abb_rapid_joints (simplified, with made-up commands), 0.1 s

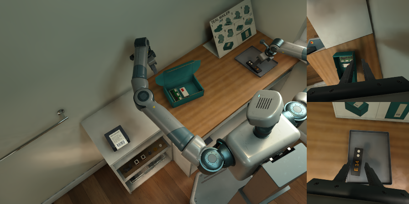R joints 90 79 -100 99 -98 63 -161, 593 -561 53, 31 2 -95, 7 -100 0, 54. L joints 99 21 -86 51 -77 95 -58, 780 167 241, -1 -21 -98, 100 0 -1, 30. Torso joints 689. Base. Camera -189 553 1455, 52 -18 -84, -45 -89 -9
T_ROB_R: MoveAbsJ [90.0,78.6,-99.7,99.4,-97.7,63.0,-161.1], v10, fine, tool0;
T_ROB_R: g_MoveTo 54.0;
T_ROB_L: MoveAbsJ [99.0,20.9,-85.8,50.9,-77.4,95.2,-57.9], v10, fine, tool0;
T_ROB_L: g_MoveTo 29.9;
Set_torso [688.6];
Set_base [0.0,0.0,0.0];

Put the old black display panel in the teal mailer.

T_ROB_R: MoveAbsJ [89.2,77.8,-100.0,98.3,-97.8,61.9,-161.2], v50, fine, tool0;
T_ROB_R: g_MoveTo 50.9;
Set_base [0.1,0.0,0.0];
